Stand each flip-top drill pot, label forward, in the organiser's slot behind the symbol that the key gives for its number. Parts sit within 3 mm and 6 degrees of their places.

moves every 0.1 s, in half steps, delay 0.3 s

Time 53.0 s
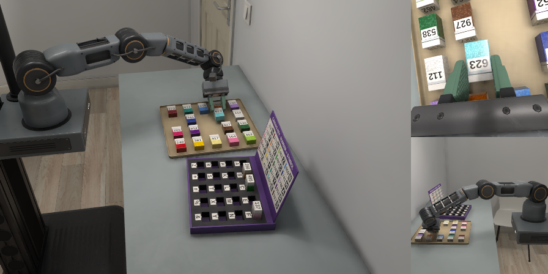C536 R516690554515572433401506485033e439626551

R508480429527526482500
R509478418525524483500
R511478408525524481500
R510478402526524480500
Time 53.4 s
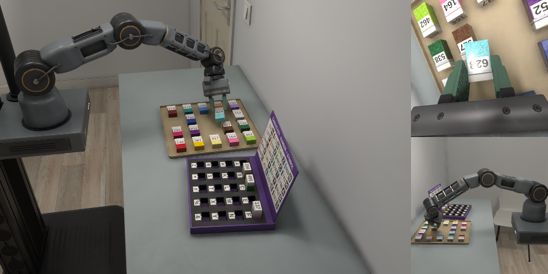C536 R517686545515582445403522505033e439611544

R512478399526524480500
R512478401525524481500
R512482401525524481500
R512482401525524481500
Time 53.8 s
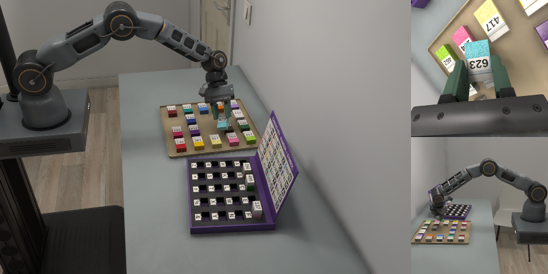C536 R519681526518589459409532527033e438598531

R512484399526524480500
R514484399526524480500
R514486399525524483500
R514488401525524481500
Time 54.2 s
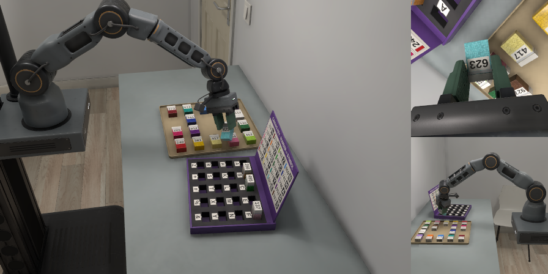C536 R522678505525593472421537549033e436591518

R512490401525524481500
R512490399526524480500
R514492399526524480500
R514494399526526480500
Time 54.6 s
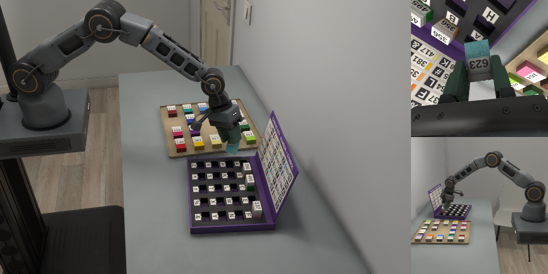C536 R525675484534593484436535568033e434589505

R514494401525526481500
R513496405525524481500
R513502416525524481500
R513508428526524480500
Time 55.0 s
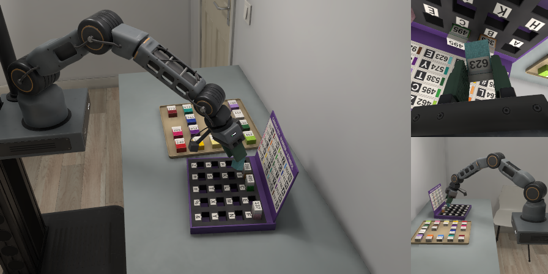C536 R528673462545589495455528585033e433593492

R515520444526524480500
R516532458525524481500
R515540472523524481500
R513536485521520483500
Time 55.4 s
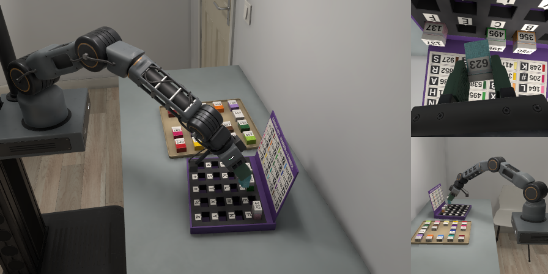C536 R531674445557582502474516595033e433600482

R507526492514514489500
R504514497507508494500
R502504502504504497500
hold
